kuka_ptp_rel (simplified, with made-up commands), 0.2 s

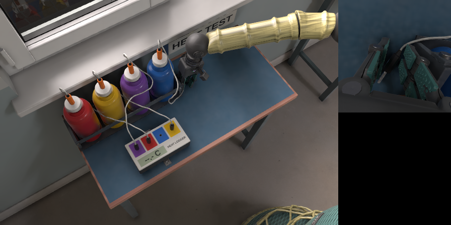R joints 105 33 66 86 109 67 -114, 861 -119 23, 5 16 -99, 33 93 17, 30. Torso joints 448. Base. Camera 449 388 1195, 28 -29 -92, -71 -70 0

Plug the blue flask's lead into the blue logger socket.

GRIP(0.0)
